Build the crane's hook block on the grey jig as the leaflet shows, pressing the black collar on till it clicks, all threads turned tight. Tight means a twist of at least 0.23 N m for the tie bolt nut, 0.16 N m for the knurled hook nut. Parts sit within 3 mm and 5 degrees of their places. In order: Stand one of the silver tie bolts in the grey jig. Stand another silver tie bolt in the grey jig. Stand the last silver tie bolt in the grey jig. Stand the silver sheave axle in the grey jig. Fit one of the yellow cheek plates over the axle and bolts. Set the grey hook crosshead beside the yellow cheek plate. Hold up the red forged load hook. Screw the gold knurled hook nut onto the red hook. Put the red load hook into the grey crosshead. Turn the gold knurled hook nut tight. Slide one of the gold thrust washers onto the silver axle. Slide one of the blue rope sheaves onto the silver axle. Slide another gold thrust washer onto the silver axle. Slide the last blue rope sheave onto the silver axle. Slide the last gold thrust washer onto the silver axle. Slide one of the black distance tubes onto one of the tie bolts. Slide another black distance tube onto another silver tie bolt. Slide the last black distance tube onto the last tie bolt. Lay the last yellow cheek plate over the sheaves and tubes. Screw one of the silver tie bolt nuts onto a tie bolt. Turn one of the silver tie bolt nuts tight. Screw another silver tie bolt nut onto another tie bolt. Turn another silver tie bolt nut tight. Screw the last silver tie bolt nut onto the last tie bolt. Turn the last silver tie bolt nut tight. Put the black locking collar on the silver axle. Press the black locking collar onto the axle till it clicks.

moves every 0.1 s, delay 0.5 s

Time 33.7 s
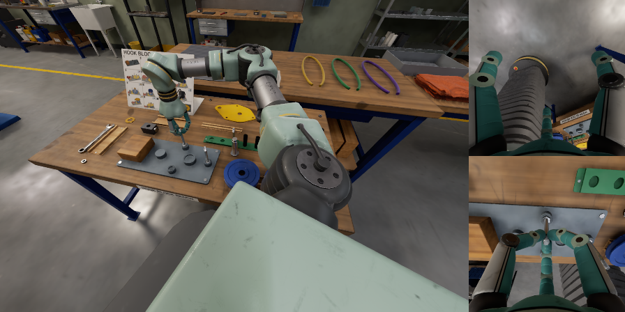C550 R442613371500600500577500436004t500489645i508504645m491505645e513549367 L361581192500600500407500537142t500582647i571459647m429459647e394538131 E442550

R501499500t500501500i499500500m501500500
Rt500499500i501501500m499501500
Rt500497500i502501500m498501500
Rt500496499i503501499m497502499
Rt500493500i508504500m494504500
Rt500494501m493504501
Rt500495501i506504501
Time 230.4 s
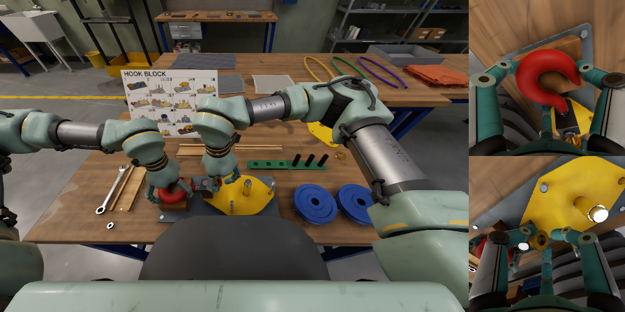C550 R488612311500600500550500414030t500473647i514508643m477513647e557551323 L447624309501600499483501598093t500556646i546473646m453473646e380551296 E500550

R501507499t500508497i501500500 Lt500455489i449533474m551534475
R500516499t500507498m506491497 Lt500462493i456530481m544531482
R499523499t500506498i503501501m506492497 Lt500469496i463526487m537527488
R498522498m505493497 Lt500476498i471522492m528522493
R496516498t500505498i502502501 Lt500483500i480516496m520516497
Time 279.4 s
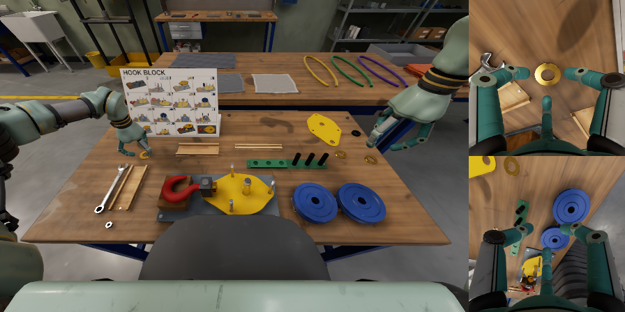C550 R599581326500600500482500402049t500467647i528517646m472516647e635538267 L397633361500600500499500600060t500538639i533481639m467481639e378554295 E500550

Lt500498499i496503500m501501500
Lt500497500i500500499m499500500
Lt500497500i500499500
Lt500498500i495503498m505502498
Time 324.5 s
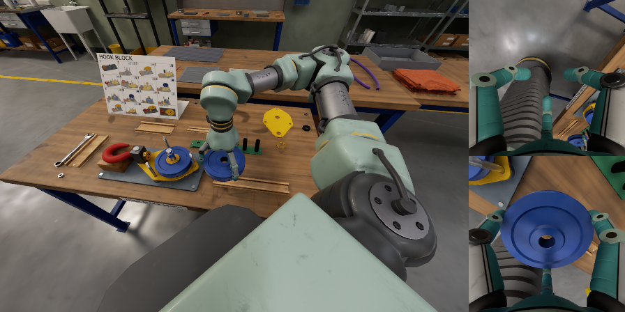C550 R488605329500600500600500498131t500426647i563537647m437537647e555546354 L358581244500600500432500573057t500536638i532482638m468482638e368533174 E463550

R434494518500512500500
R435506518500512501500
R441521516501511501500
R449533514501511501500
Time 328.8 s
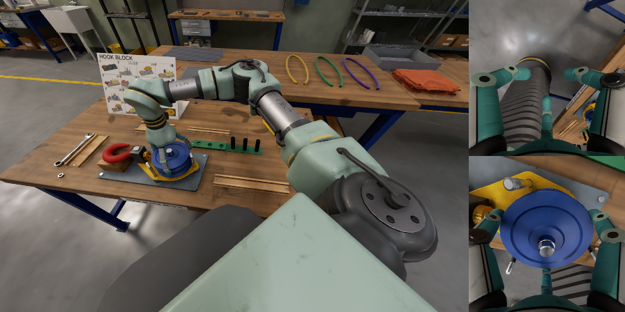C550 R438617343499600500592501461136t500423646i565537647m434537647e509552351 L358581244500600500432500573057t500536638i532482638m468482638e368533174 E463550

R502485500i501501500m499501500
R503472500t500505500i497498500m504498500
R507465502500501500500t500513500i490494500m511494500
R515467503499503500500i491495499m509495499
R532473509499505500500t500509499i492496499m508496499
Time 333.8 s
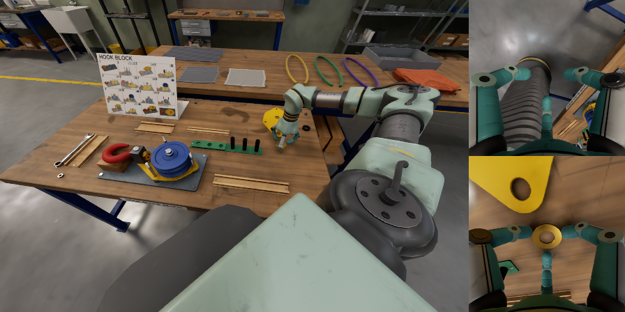C550 R554639379500600499560500420049t500468634i528516634m471517634e601558331 L358581244500600500432500573057t500536638i532482638m468482638e367533174 E463550

Rt500503500i494497497m506497497
hold
hold
R501495499t500503499
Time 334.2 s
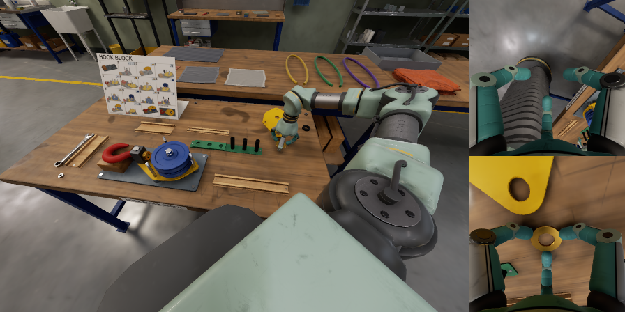C550 R553640379500600500560500420044t500468633i526514633m474514633e601559331 L358581244500600500432500573057t500536638i532482638m468482638e367533175 E463550

R501490499
R500479499
R498469498501499500500
R489458495501497500500t500504498i494497498m507497497
R478451492500495500500
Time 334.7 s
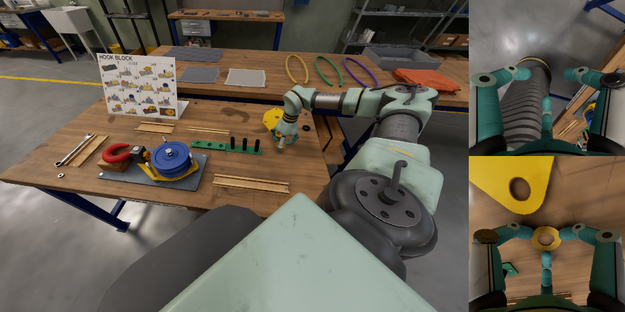C550 R553639379500600500560500420043t500469634i525514632m475514633e601559331 L358581244500600500432500573057t500536638i532482638m468482638e367533175 E463550

R463450488500493500500t500506497i493496496m508496496
R452453485500492500500e479487519 Le500499502
R443460481500491500500t500507496i491495495m510495495
R439466480500491500500
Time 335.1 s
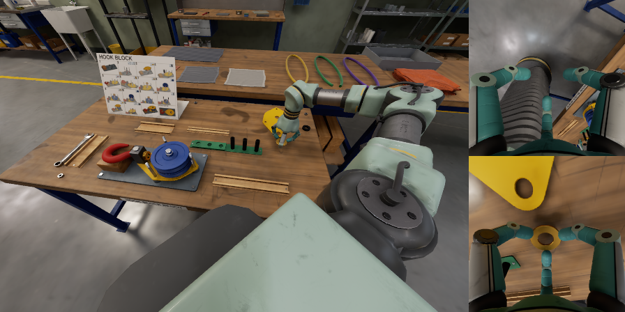C550 R553634378500600500560500420043t500468634i524514632m475514633e602558330 L358581244500600500432500573057t500536638i532482638m468482638e367533174 E463550

R436472478500492500500t500508496i490494495m511494495
R435477478499492500500t500509496i489493494m512493494
R433480478500492500500
R432483478500492500500t500510495i488492493m513492493
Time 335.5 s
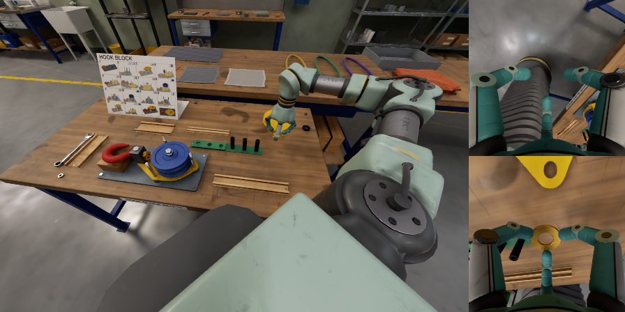C550 R542619375500600500566500425043t500469634i524514633m475514633e600556332 L357581244500600500432500573057t500536638i532482638m468482638e367532175 E463550

R432485478500492500500
R432487477500492500500t500511495i487491492m515492492
R432488477499491501500e436489522
R431490477500491501500t500512494i485491491m516491491e435489518 Le498503503
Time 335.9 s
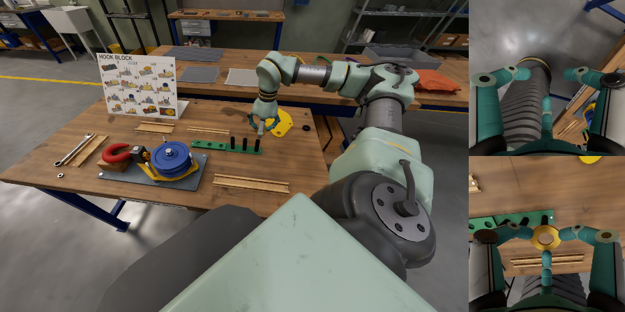C550 R522610369500600500572500431042t500469633i524514633m475514633e589551341 L358581244500600500432500573057t500536638i532482638m468482638e367532175 E463550

R431491478500491501500
R431493478500492500500t500514493i484490490m517490490
R431494478500492500500i483489490m518490489
R431495477500492500500
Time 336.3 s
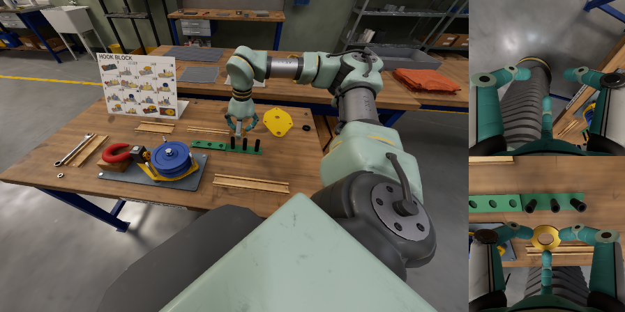C550 R501606362500600500578500438042t500469634i524514633m475514633e572547349 L358581244500600500432500573057t500536638i532482638m468482638e368532174 E463550

R432497477500492501500t500515492i482489489m519489488
R432499477500492501500t500516491i481488487m520489487
R434501478500492501500
R436503479500492501500t500517490i480487486m521488486
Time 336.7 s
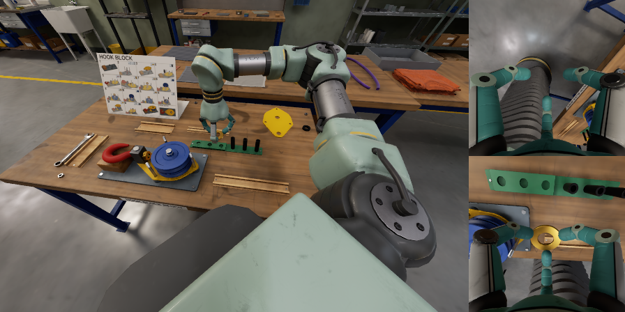C550 R479604355500600500584500445042t500469634i524514632m475514633e552544354 L358581244500600500432500573057t500536638i532482638m468482638e368533174 E463550

R446505483500493501500
R458506486500494501500t500518490i479487485m522487485
R475505492
hold
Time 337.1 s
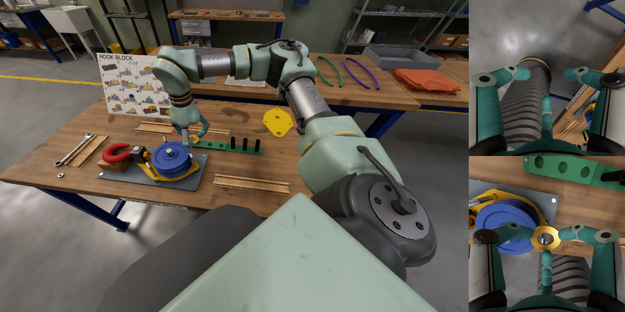C550 R457603348500600500588500453042t500469634i524514633m475514633e530543355 L358581244500600500432500573057t500536638i532482638m468482638e368533174 E463550

hold
hold
hold
hold
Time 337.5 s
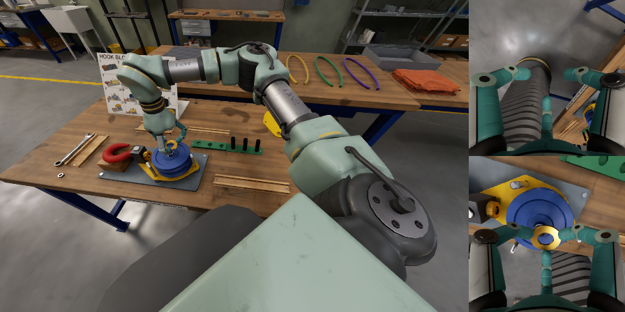C550 R440605343500600500592500460042t500469634i524514633m475514633e512543351 L358581244501600500432500573057t500536638i532482638m468482638e368533174 E463550

hold
hold
R503499500
hold
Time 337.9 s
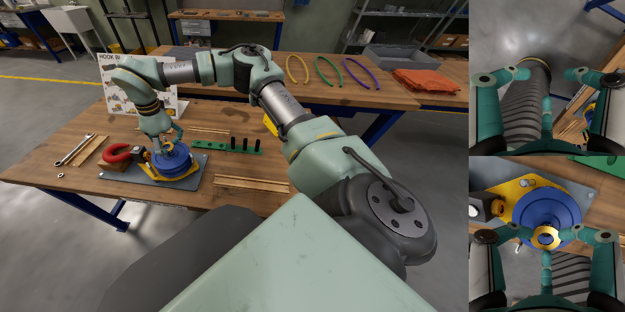C550 R438606342500600500592500461042t500469634i524514633m475514633e509544350 L358581244500600500432500573057t500536638i532482638m468482638e368533174 E463550

hold
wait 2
R502505499
R503511499
R503516500
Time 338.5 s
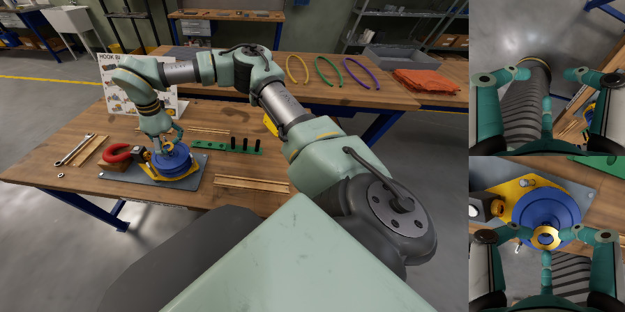C550 R439606343500600500592500461042t500469634i524514633m475514633e509544350 L358581244501600500432500573057t500536638i532482638m468482638e368533174 E463550

R502518500t500518489i480486486
R502518500
R501516499
R501511499
hold
R502501500
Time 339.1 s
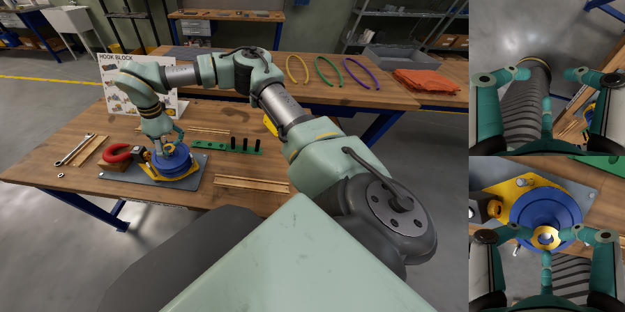C550 R439609342500600500592500461042t500469634i524514633m475514633e509546350 L358581244501600500432500573057t500536638i532482638m468482638e368533174 E463550

hold
R502499500
hold
Rt500510495i489492494m512493494
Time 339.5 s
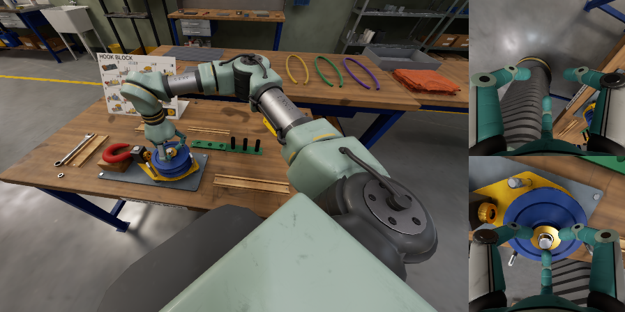C550 R439614342500600500592500461042t500469634i524514633m475514633e509549351 L358581244501600500432500573057t500536638i532482638m468482638e368533174 E463550

R501497500t500499500i499500500m501500500
Rt500498502i501501500m499501500
R501496499t500498503i503502500m497502500
R502493499t500496505i505503501m495503501
R502488499t500498502i507504505m494504505
R502480500t500499500
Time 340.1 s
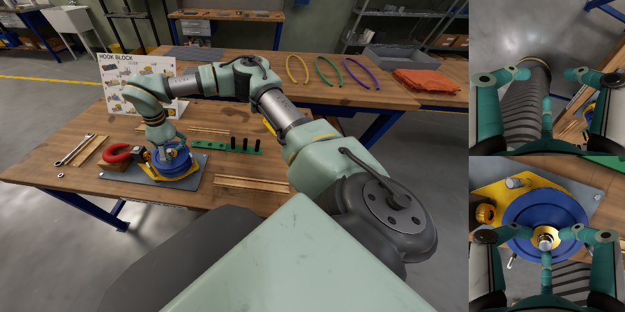C550 R439615343500600500592500461042t500469634i524514633m475514633e509550351 L358581244501600500432500573057t500536638i532482638m468482638e368533174 E463550

R501472500
R501472500
R501479499
hold
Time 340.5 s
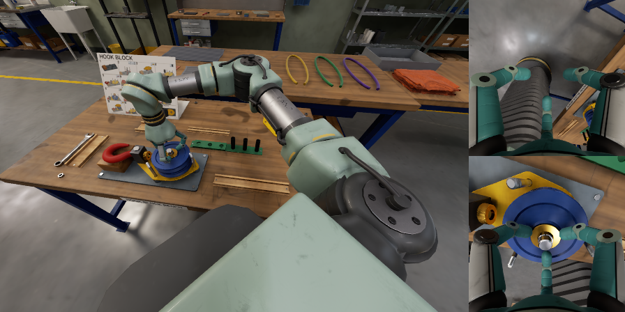C550 R439614343500600500592500461048t500466637i526515633m473515633e509550351 L358581244500600500432500573057t500536638i532482638m468482638e368533174 E463550

hold
R502498500
hold
Rt500499500
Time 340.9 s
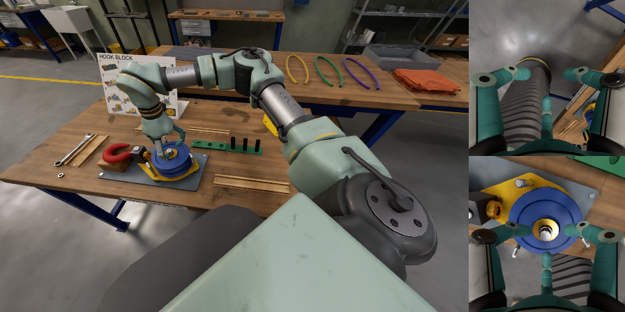C550 R439607343500600500592500461056t500465637i532518638m468518638e509545350 L358581244501600500432500573057t500536638i532482638m468482638e368533174 E463550

Rt500494504i505503504m495503504
Rt500479510i517510509m483510509
Rt500464510i526515509m472516509
Rt500463505i532518504m468518504
Ri524513500m477513500
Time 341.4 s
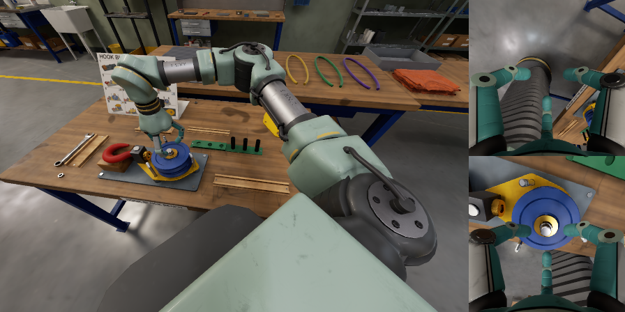C550 R439605343500600500592500461056t500465637i532519638m468518638e509543350 L358581244501600500432500573057t500536638i532482638m468482638e368533174 E463550

Rt500488498
hold
Ri501501500
hold
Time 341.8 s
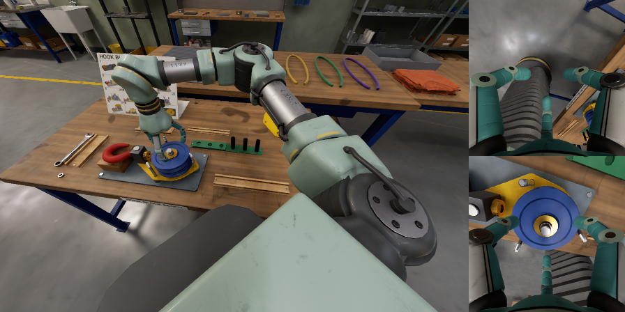C550 R439605343500600500592500461108t500436648i552530648m447531648e509543350 L358581244500600500432500573057t500536638i532482638m468482638e368533174 E463550

Rt500506500i496498500m503498500
R505496502500501500500t500514500i489494500m510494500
R508493504m510494500
R513490508500502500500t500509500i491495500m509495500
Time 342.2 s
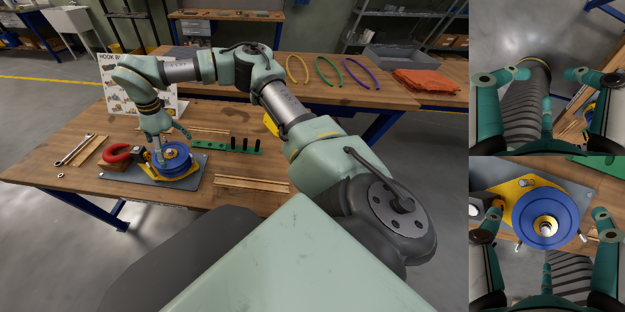C550 R439605343500600500592500461142t500418647i571541647m429541647e509543350 L358581244501600500432500573057t500536638i532482638m468482638e368533174 E463550

R516490510500502500500t500506500i491495499m509495499
R520490514500503500500i490494500m509495500
R522491516500503500500t500504500i490494500m509495500
R525492518500503500500t500506500i489494500m510494500
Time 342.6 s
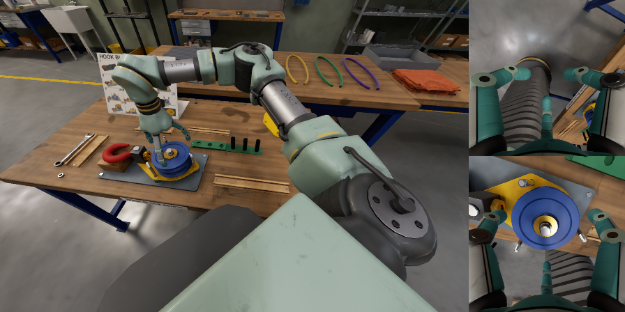C550 R439605343500600500592500460130t500428647i564537647m436537647e510543350 L358581244501600500432500573057t500536638i532482638m468482638e368533174 E463550

R528493520500503500500t500507500i490494500m510494500
R530494521500504500500t500508500i490494500m510494500
R532495522500504500500t500508500i490494500m510494500
R534496522500504500500t500509500i490494500m510494500
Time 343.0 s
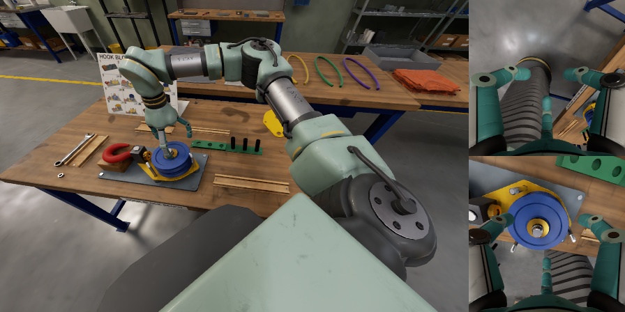C550 R444602346500600500591500458108t500436647i553530647m447530647e514542351 L358581244501600500432500573057t500536638i532482638m468482638e368533174 E463550

R536498522500504500500t500509500i489494500m511494500
R538499521500504500500t500511500i489494500m511494500
R539500521500505500500t500512500i490494500m511494500
R539501519500505500500t500512500i495497500m505497500
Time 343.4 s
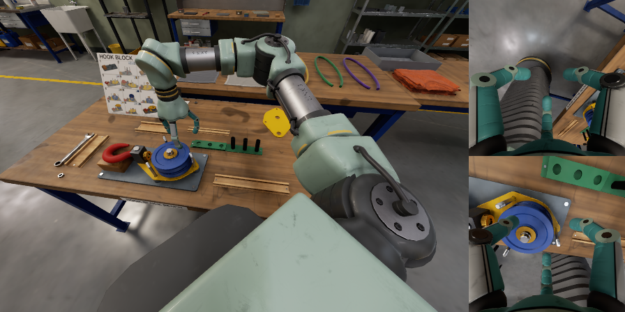C550 R452600353500600500589500455084t500444647i541523647m459524647e522540353 L358581244501600500432500573057t500536638i532482638m468482638e368533174 E463550

R539503518500504500500t500512500i496498500m505497500
R539504516500504500500t500506500i498499500m502499500
R538505515500504500500t500506498i489494496m511494496
R537506513500504500500t500503500i499499500m501499500
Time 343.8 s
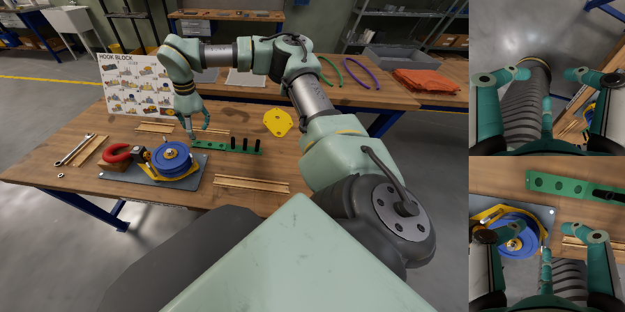C550 R463600360500600500587500451056t500457647i528516647m471517647e532540354 L358581244501600500432500573057t500536638i532482638m468482638e368533174 E463550

R536508512500504500500t500507498i493496497m508496497
R534509510500504500500t500515495i485491492m515491492
R532511509500504500500t500501500i501500500m499500500
R529512507t500496502i509505503m491505503
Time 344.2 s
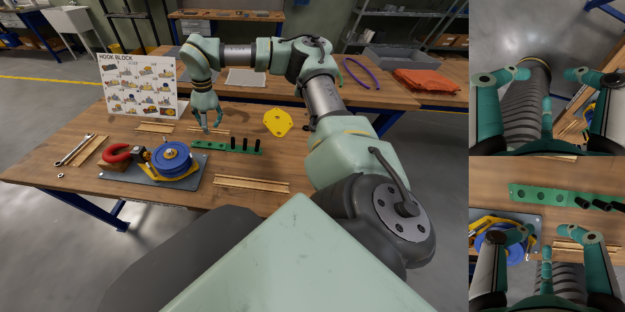C550 R474601365500600500585500447040t500469647i523513647m477513647e543541355 L358581244501600500432500573057t500536638i532482638m468482638e368533174 E463550

R527514506501503500500i512507505m488507505
R523515504501503500500
R520517503500503500500
R515518502500503500500
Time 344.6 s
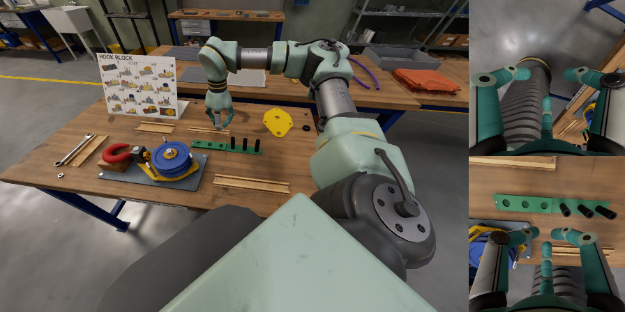C550 R485603369499600500582500443013t500481643i511506641m489506642e553543354 L358581244500600500432500573057t500536638i532482638m468482638e367533174 E463550

R511519502
R507514501
R503507500500501500500
hold
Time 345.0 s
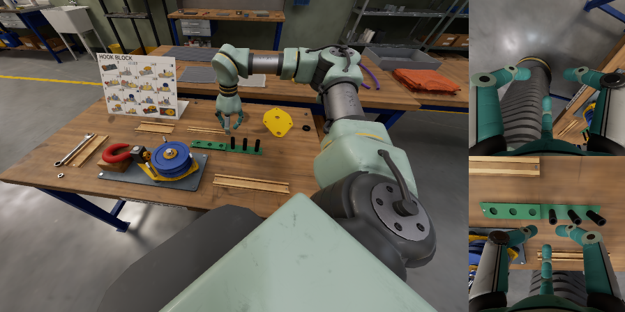C550 R493608371499600500580501440035t500474646i522512646m478512646e561546353 L358581244500600500432500573057t500536638i532482638m468482638e367533174 E463550

hold
R501499499
hold
R501504499
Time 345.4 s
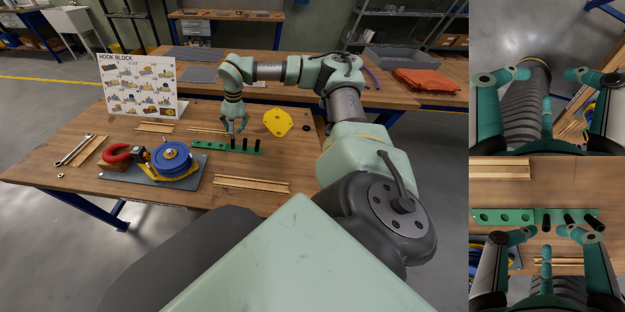C550 R496614372499600500579500438035t500474646i522513646m478513646e564549352 L358581244500600500432500573057t500536638i532482638m468482638e367533174 E463550

R500514499
R499521499
R499523499
R500517499
R500510499
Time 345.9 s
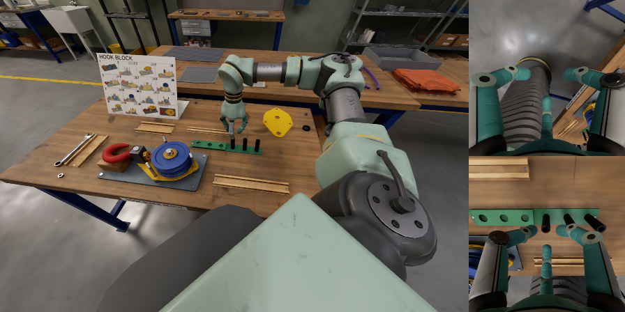C550 R496614372500600500578500438035t500474646i522513646m478513646e564549352 L358581244500600500432500573057t500536638i532482638m468482638e367533174 E463550

hold
hold
Rt500504500i496498500m504498500
hold
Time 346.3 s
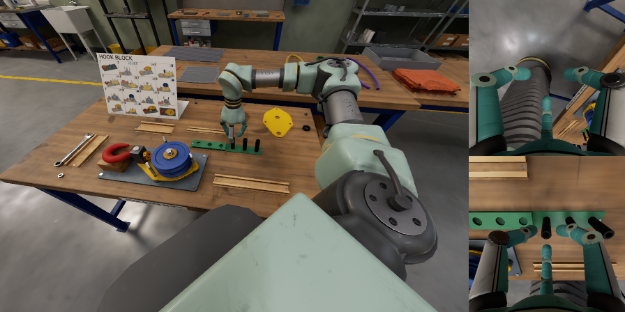C550 R496620372500600500578500438035t500474646i522513646m478513646e564552352 L358581244500600500432500573057t500536638i532482638m468482638e367533174 E463550

Rt500504500m504498500
Rt500504500i496498500m504498500
Rt500504500m504498500
Rt500504500i496498500m504498500
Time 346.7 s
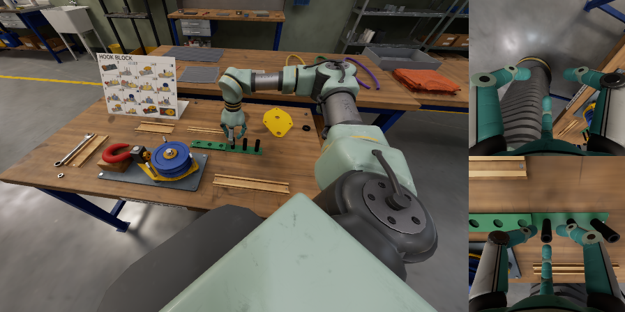C550 R496622372500600500578500438035t500474646i522513646m478513646e563553353 L358581244500600500432500573057t500536638i532482638m468482638e367533174 E463550

Rt500504500i496498500m504498500
Rt500504500i496498500m504497500
Rt500504500i496498500m504497500
Rt500501500i498499499m503498499
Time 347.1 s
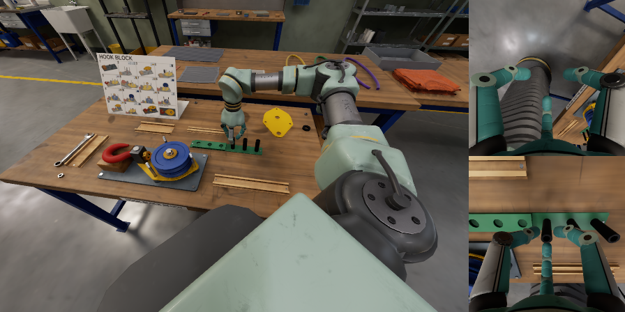C550 R496622372500600500578500438024t500480646i518510646m483510646e563553352 L358581244500600500432500573057t500536638i532482638m468482638e367533174 E463550

Rt500506497i492495495m509495495
Rt500511494i486492491m515492491
Rt500513493i484491491m516491490
hold
Ri486491491
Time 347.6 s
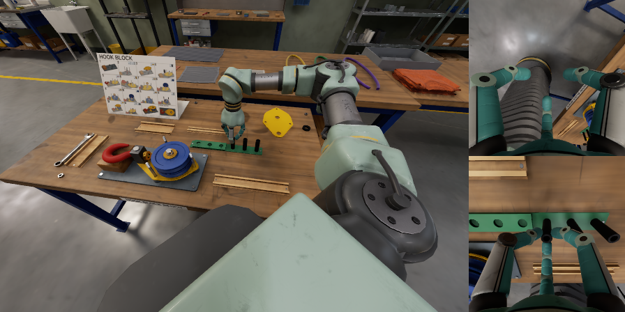C550 R496622372500600500578500438016t500484647i514508647m486508647e563553353 L358581244500600500432500573057t500536638i532482638m468482638e367533174 E463550

R501498499t500511494
hold
hold
hold
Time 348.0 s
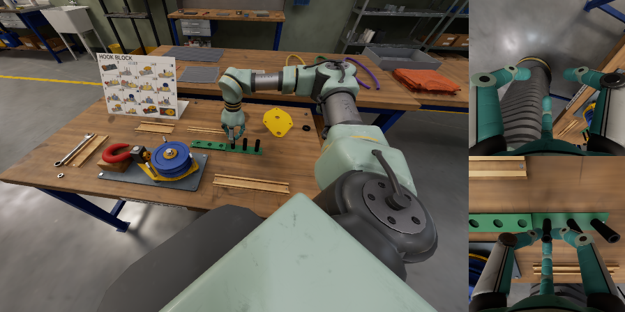C550 R496622372500600500578500438013t500485646i513508646m488508646e563553352 L358581244500600500432500573057t500536638i532482638m468482638e367533174 E463550

Rt500508496i491495495m509493494
R500498499
hold
hold
R500493499
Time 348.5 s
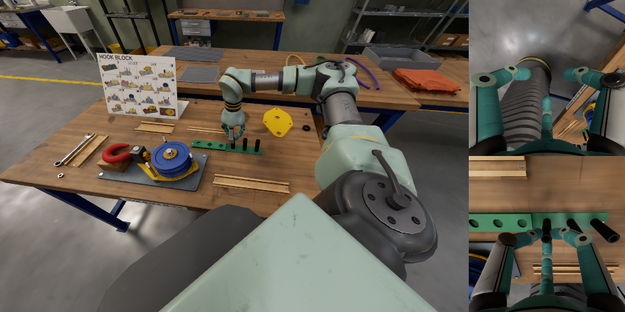C550 R496622372500600500578500438013t500484646i513507646m488508646e563553352 L358581244500600500432500573057t500536638i532482638m468482638e367533174 E463550

R501488499t500509496i490493495m511494494
R501478499m511493494
R500470498i489493494
R496463495500503500500t500510495i488493493m512492493
R490460490500507500500t500512495i487492492m514491492
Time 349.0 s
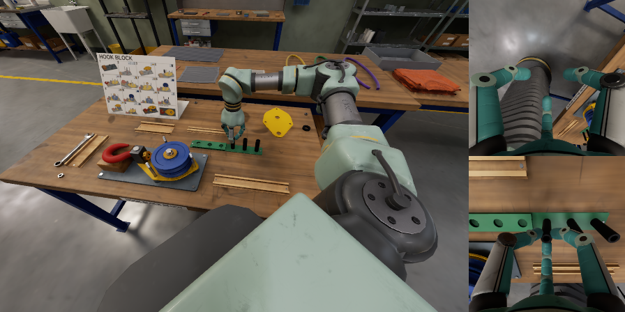C550 R496622372500600500578500438014t500484646i513508646m487507646e563553352 L358581244500600500432500573057t500536638i532482638m468482638e367533174 E463550

R479458481500512500500t500512494i486491492m514491491
R468457472500515500500
R459459464500518500500
R454462458500519499500
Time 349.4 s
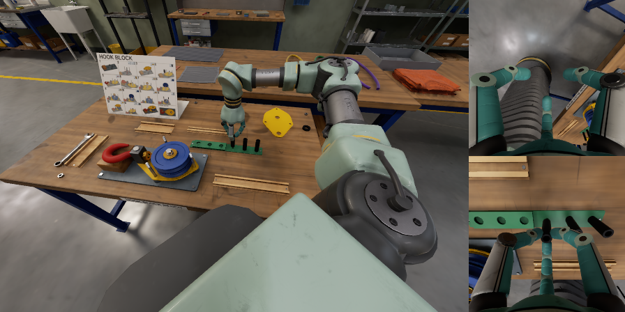C550 R496617372499600500578500438014t500484646i513507646m488507646e564551352 L358581244500600500432500573057t500536638i532482638m468482638e367533174 E463550

R451467455500519500500
R450472454500519500500
R449478454500519500500
R450484455499518500500
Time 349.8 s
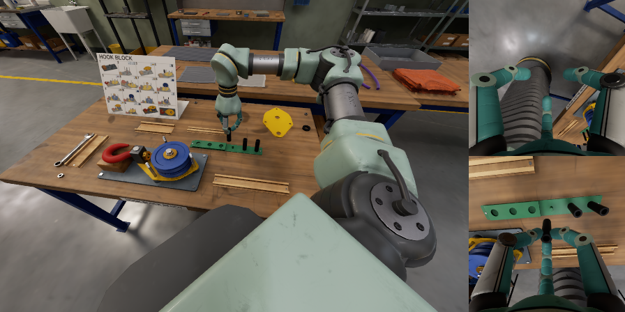C550 R491605368499600500572501430013t500484646i513507646m488507646e560545353 L358581244500600500432500573057t500536638i532482638m468482638e367533174 E463550

R457492461499516500500
R466499468499513500500
R479502480
hold
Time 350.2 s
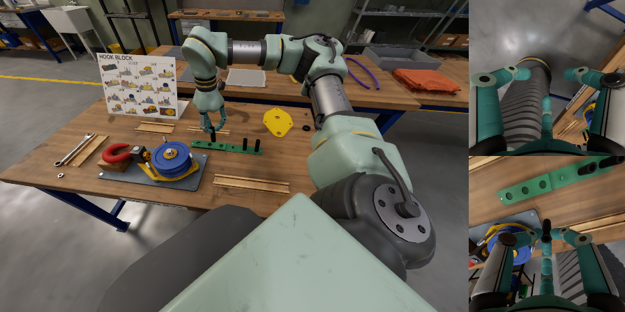C550 R476594355500600500556500417013t500484646i513507646m488507646e546540354 L358581244500600500432500573057t500536638i532482638m468482638e368533174 E463550

hold
hold
R502498499500500501500
hold
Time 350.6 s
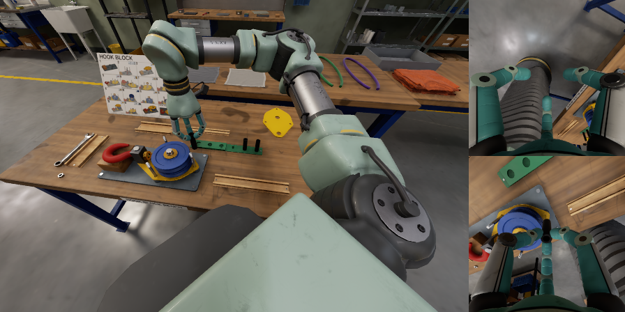C550 R461591342500600500540500409013t500484646i513507646m488507646e530538354 L358581244501600500432500573057t500536638i532482638m468482638e368533174 E463550

hold
R501499500
hold
hold
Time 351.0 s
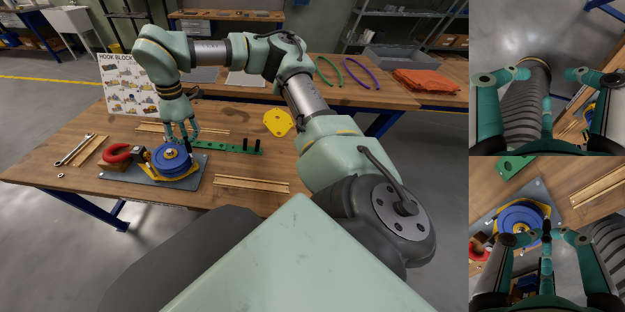C550 R458592339500600500537500407013t500484646i513507646m488507646e527539354 L358581244500600500432500573057t500536638i532482638m468482638e368533174 E463550

R501500500502500499500
R501501499503500499500
R501504499504500499500
R502507499
R502510500
R502512500
